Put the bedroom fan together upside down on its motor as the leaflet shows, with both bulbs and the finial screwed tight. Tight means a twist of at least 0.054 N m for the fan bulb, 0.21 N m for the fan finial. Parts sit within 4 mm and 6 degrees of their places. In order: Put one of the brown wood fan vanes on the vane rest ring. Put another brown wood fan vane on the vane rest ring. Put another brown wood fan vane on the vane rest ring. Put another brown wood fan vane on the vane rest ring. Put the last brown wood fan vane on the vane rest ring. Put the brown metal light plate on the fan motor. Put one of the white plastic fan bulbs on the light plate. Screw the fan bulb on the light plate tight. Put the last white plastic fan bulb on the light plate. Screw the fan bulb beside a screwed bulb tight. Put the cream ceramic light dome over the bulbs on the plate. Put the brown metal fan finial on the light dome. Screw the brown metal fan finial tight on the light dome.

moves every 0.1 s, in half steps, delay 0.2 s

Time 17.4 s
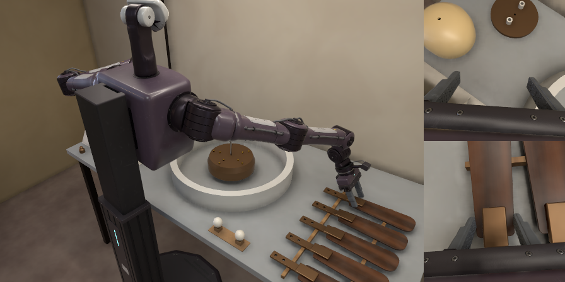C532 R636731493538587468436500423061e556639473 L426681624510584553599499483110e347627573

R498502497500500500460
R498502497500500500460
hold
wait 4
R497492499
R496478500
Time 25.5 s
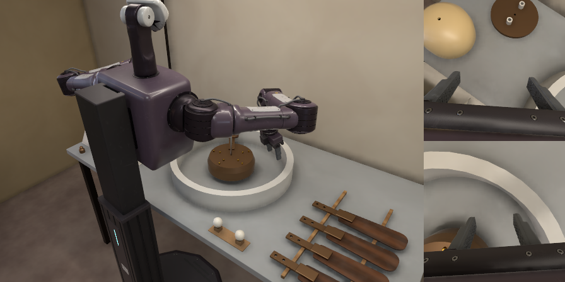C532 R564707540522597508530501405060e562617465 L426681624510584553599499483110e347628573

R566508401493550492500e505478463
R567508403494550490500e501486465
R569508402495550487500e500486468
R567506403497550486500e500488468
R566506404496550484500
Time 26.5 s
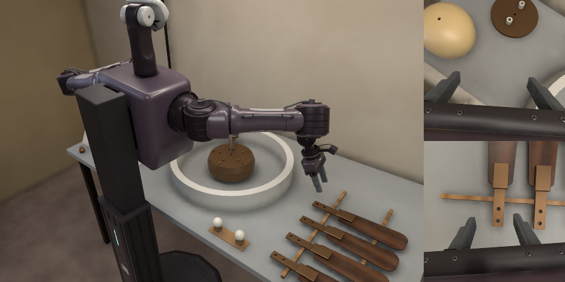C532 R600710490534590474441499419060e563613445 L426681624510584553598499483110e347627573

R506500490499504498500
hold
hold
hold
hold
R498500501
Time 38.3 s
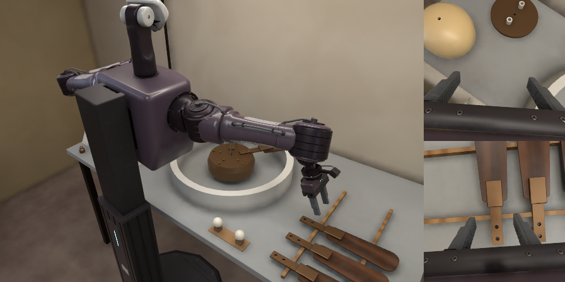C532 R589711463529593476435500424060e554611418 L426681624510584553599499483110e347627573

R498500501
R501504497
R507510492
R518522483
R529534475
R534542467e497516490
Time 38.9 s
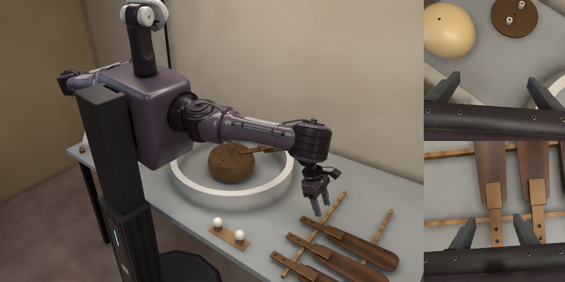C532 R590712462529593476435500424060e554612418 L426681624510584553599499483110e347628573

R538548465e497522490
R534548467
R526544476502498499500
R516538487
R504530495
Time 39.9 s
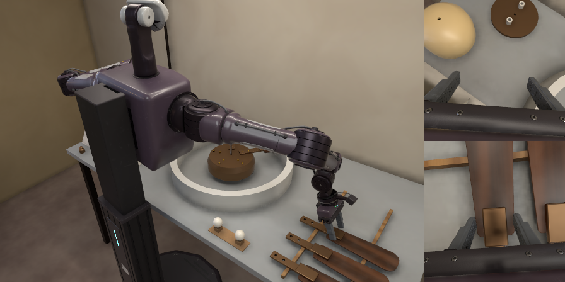C532 R602730453529593476436500423060e555618420 L426681624510584553599499483110e347628573

hold
R498502501500500500460
R497502499500500500460
R499500498500500500460
R499500498
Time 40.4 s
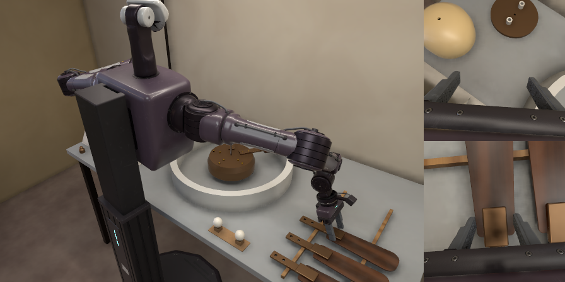C532 R602731453529593476436500423060e555618420 L426681624510584553599499483110e347628573

R499500498500500500460
R500502500500500500490
R498502501500500500490
R497502499500500500490
hold
hold
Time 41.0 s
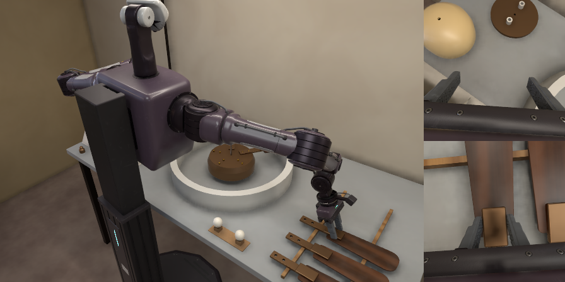C532 R602731453529593476436500423040e555618420 L426681624510584553599499483110e347628573

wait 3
R499492498
R498478501
R497456504502498499500
R492434507499494498500
R485416518499488498500
R477408529500480500500
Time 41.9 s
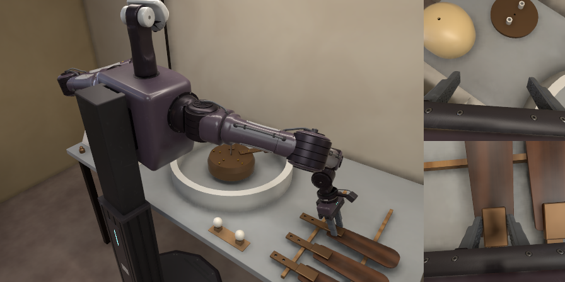C532 R601723453529593477437500422040e553616415 L426681624510584553599499483110e347628573

R467414544500470500500
R455426559500460500500
R442444573498450501500
R434458583497444499500
R430468587500440500500
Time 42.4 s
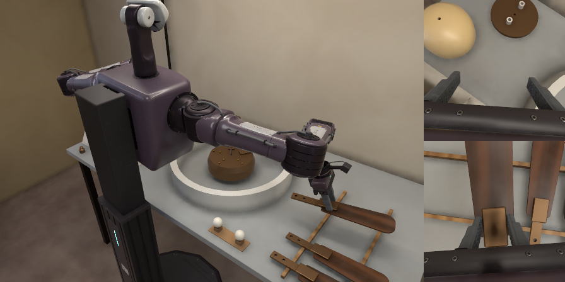C532 R592701466534593486461501408040e549613409 L426681623510584553599499483110e347628573

R425474587500438500500
R421476588500438500500e519488530
R420474586500440500500e520482537
R419472584503440501500e524482539
R418472582503440501500
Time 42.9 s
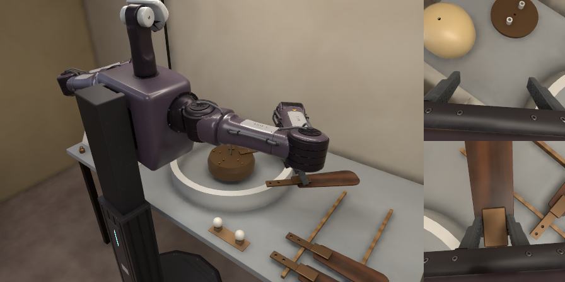C532 R572692490537593507519500402040e553611415 L426681624510584553599499483110e347627573

R417468581500440500500
R416468579500442500500
R413468578502442499500
R412470576503440501500e517470568
R411472575501438502500e514470575
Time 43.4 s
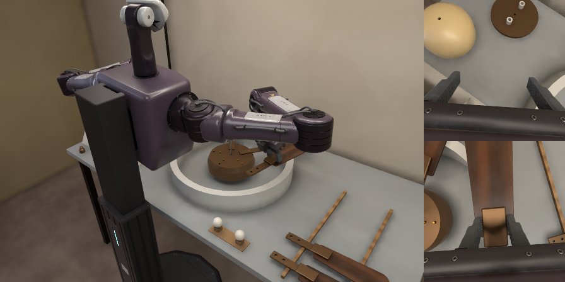C532 R548683512527593526570500428040e560606431 L426681624510584553599499483110e347628573

R408474574500438500500e512474580
R408478574502438499500
R408482574503438501500
R407490572501438502500
R409498571501438502500e492490589
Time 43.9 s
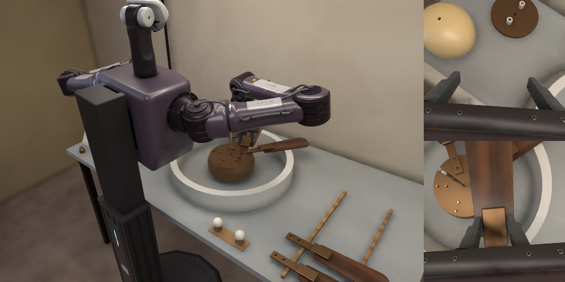C532 R523676534508593536598500481040e562600454 L426681624510584553599499483110e347628573

R413508569503436501500e485496588
R415518570503436501500e481504589
R417528569503436501500
R422538569503438501500
R427550566501440502500
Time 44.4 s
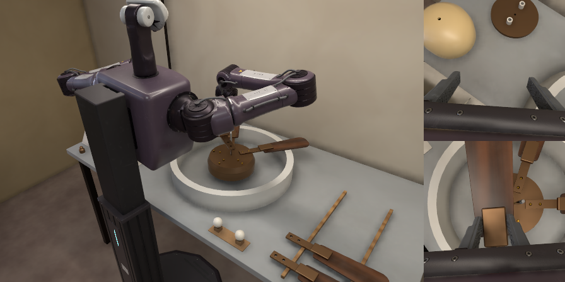C532 R498678554484593533591500542040e557601480 L426681624510584553599499483110e347628573

R432560563501442502500
R441572558503448501500
R450580551502454499500
R462580539502464499500
R473572529503474501500
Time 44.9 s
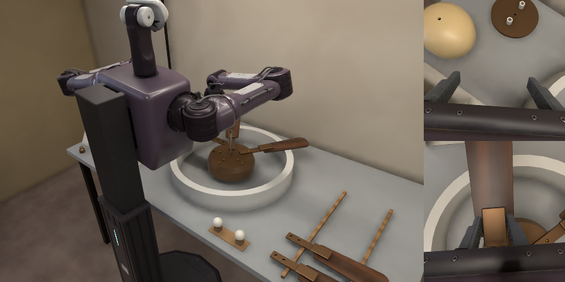C532 R478694571469593520555501584040e543609504 L426681624510584553599499483110e347628573

R486554517503484501500
R495536507500492500500
R500520500
hold
hold
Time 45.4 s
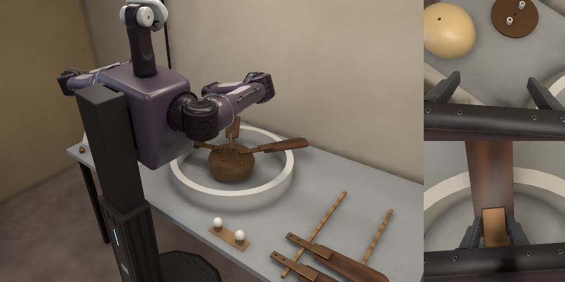C532 R472709578465593513538501593040e535615512 L426681624510584553599499483110e347628573

hold
R501500497503500501500
R501504497503498501500
R503506496
R501506497
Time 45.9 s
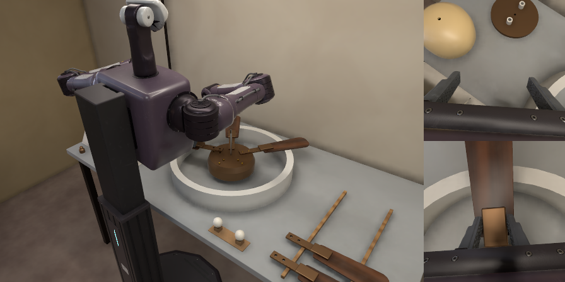C532 R472710578465593514537500593040e536616511 L426681624510584553599499483110e347628573

R501508497
R501510497
R501510497
R501510497
R501510497
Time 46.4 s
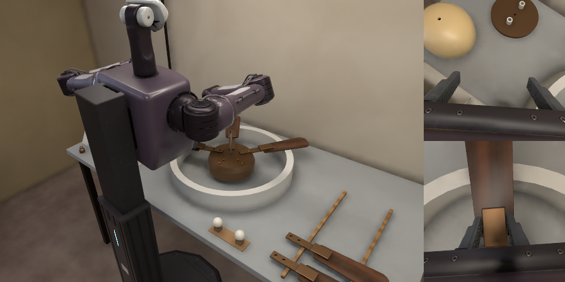C532 R472712578466593514537500593040e535617512 L426681624510584553599499483110e347628573

hold
hold
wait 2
R499504498501500497518
hold
hold
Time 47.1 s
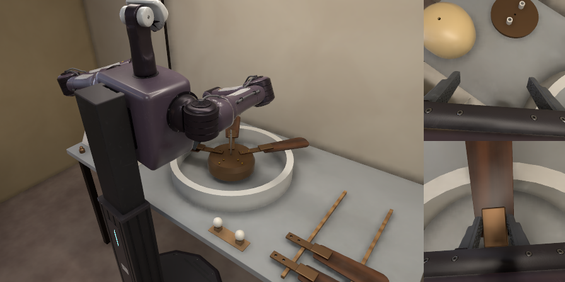C532 R472713578464592514537500593040e536618511 L426681624510584553599499483110e347628573

R501502497
hold
hold
R500496496
R502486495500502500500
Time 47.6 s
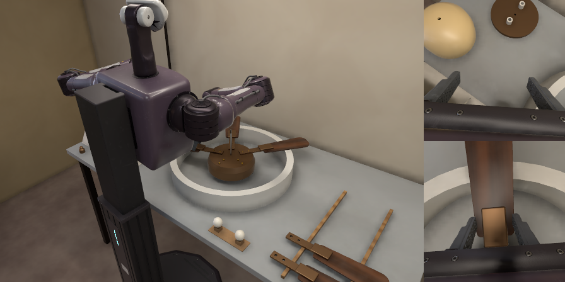C532 R472713578465593514537500593058e536618511 L426681624510584553599499483110e347628573

R507476484497508499500
R515468464493518499500
R525464442488532500503
R537466422483544498500
R546476406481554499500e553482439 Le502498503
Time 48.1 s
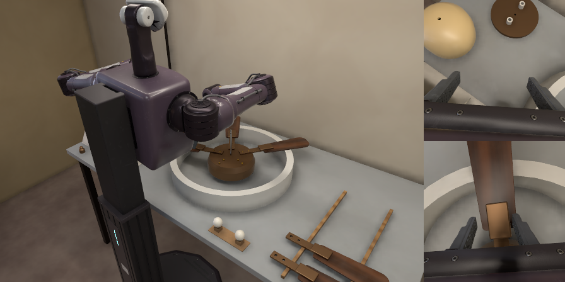C532 R475707573467593515547503588058e542614506 L426681624510584553598499483110e347628573

R555490396479560500500
R561498395478562498500
R564502398478564498500
R567504399481564499500
R572506398482564501500
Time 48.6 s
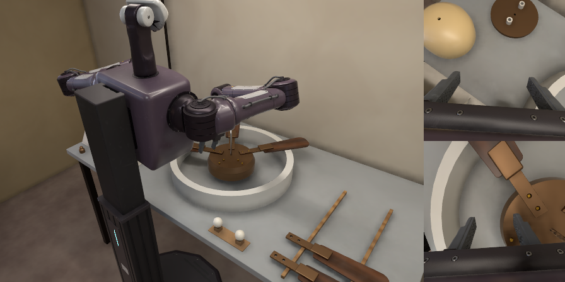C532 R490702547476596513586515549061e556612485 L426681624510584553598499483110e347628573

R574508402484566500500
R576508403484566500500e518494389
R577508404484564500500e507490384 Le500492504
R577508404486566499500e497496380
R577508404487566501500e486502375
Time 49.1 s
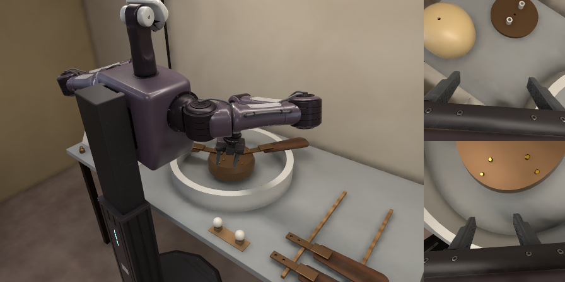C532 R511703520483598510597518486061e563612453 L426681624510584553598499483110e347627573

R577510404488566500500e474502375
R577512404490566499500e461500380
R577512404490566499500
R577510404490566499500
R575512404490566499500
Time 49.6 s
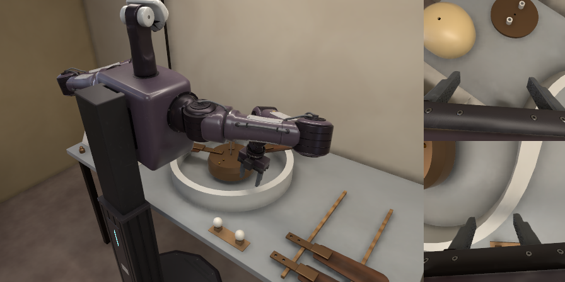C532 R533705494489599508569513428061e554613418 L426681624510584553599499483110e347627573

R576512405492566498500
R576512405494566497500
R575514404493566499500
R576514403493566499500e452508463
R578512406494566497500e460510470
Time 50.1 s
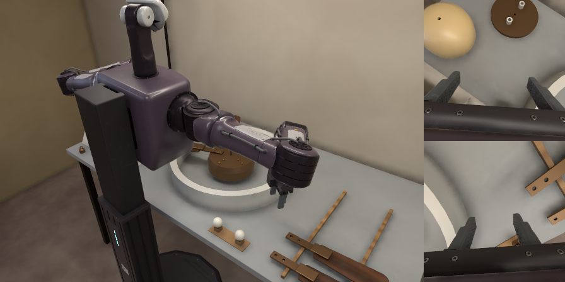C532 R554708468495600506511506401061e537615396 L426681624510584553599499483110e347627573

R577512407494566497500e469504478
R570512413494562497500e483504489
R566510425494554497500
R550508442494542497500
R533504461496528497500
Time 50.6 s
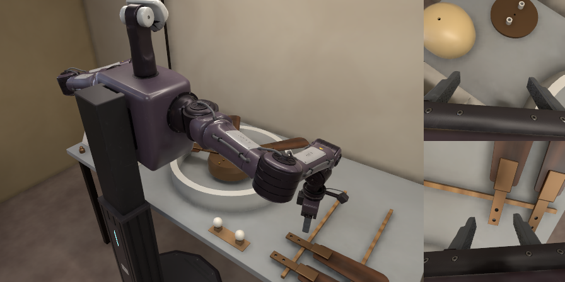C532 R575711443499600502451501413061e530616391 L426681623510584553598499483110e347627573

R518502479498516497500
R506502490499506498500
hold
hold
hold
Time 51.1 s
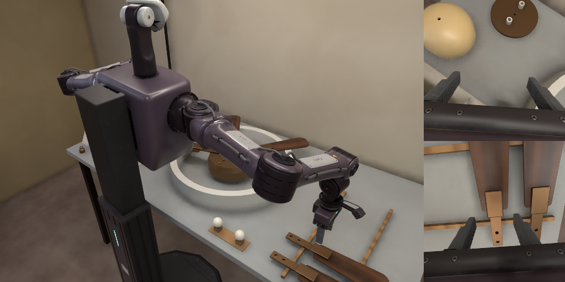C532 R582712435500600500435500424061e530616391 L426681623510584553599499483110e347627573

hold
hold
R497502502
R495502503
hold
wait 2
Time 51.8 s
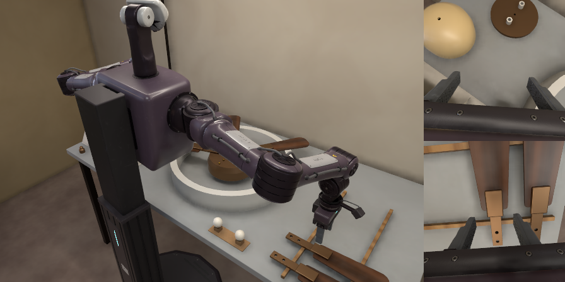C532 R582712435500600500436500423061e530616391 L426681624510584553599499483110e347627573

R501508497
R503520496
R504534495
R506544494
R508550493
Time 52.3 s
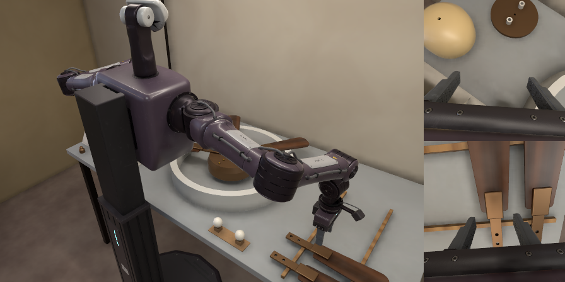C532 R582716435500600500436500423061e532616392 L426681624510584553599499483110e347627573

R505550493
R503544496
R501536497
R499528498
R499520498
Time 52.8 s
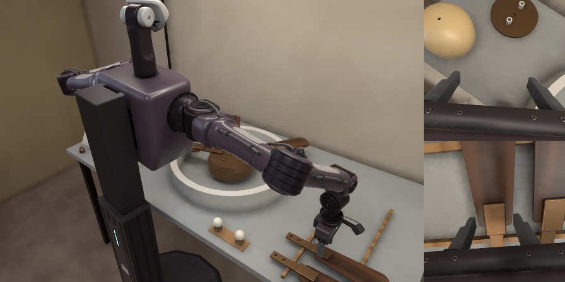C532 R584728434500600500436500423061e538615397 L426681624510584553599499483110e347627573

R500514500
R498510501500502500500
R497506499
hold
hold
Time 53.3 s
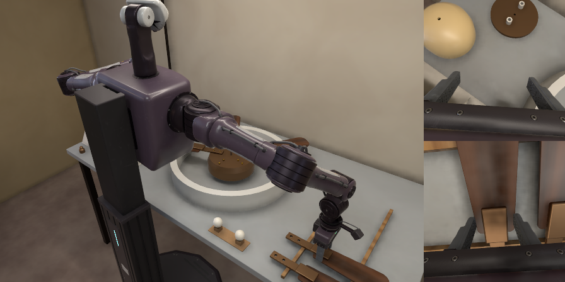C532 R584732434500600500435500424061e539616398 L426681624510584553599499483110e347627573

R498500501500500500460
R498500501500500500460
R500500500500500500460
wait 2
R497502499500500500460
R497502499500500500460
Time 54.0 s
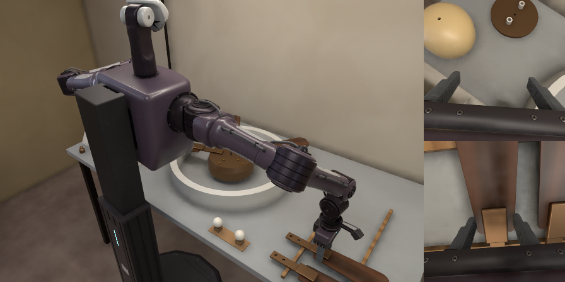C532 R584732434500600500435499424045e539616398 L426681624510584553599499483110e347627573

hold
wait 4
R498492501
R498480501
R498458501
R496436505
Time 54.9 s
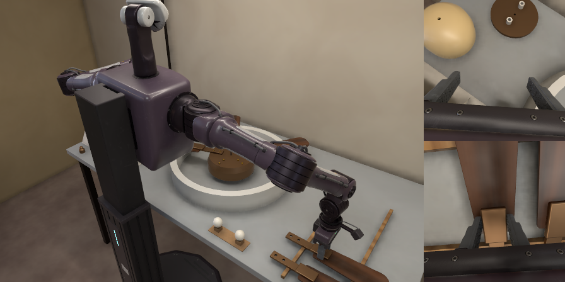C532 R584730434499600500435499424040e538615397 L426681623510584553599499483110e347627573

R492418511
R488408520500502500500
R480414538500504500500
R471426555500504500500
R460448572500506500500
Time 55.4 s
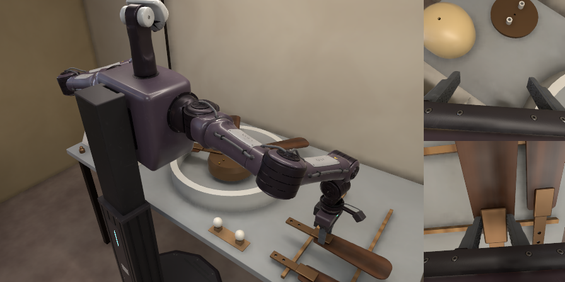C532 R582710437500600500434500425040e531615392 L426681623510584553599499483110e347627573

R454468585500508500500
R450484594500510500500
R447494598500510500500
R447498598500508500500
R447498598500508500500
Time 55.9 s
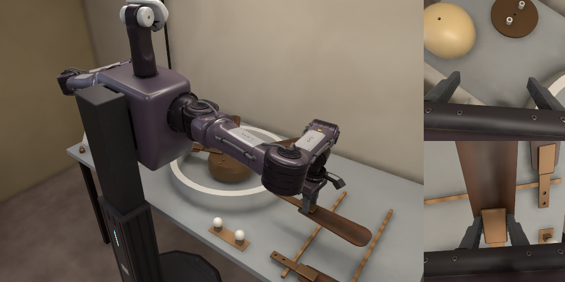C532 R570699460500600500428500430040e539614398 L426681624510584553599499483110e347627573

R447498598500510500500
R447500598501510502500e559494582
R447500598501510502500e556490592 Le499492503
R447498598502510499500e551480604 Le500494504
R447500598502510499500e542468612
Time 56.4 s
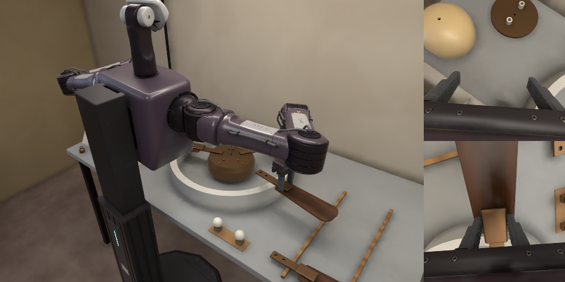C532 R556698487499600499422499437040e555613420 L426681624510584553599499483110e347626573

R449502597500510500500e533456621
R452514591500508500500e521464624
R456526582500508500500e511488611
R463538564500506500500e503510592
R473544547502504499500e500520566
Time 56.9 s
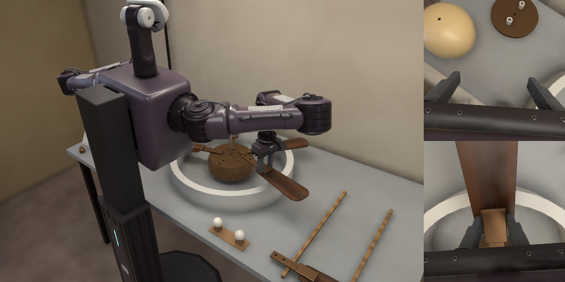C532 R542700514500600499417499444040e563606452 L426681624510584553599499483110e347627573

R485540527e497518540 Le502500503
R492530511
R497516502500502500500
hold
R501500497500500500500
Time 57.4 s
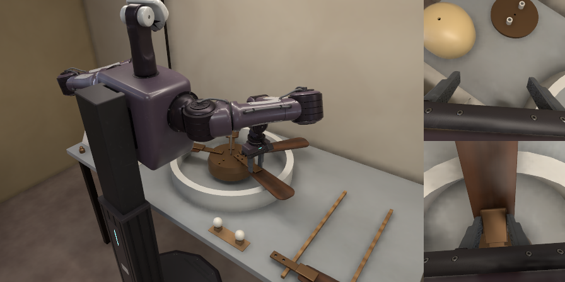C532 R536710524500600500415500447040e563610463 L426681624510584553599499483110e347627573

hold
hold
R500504496
R500506496
R501506497
R501506497
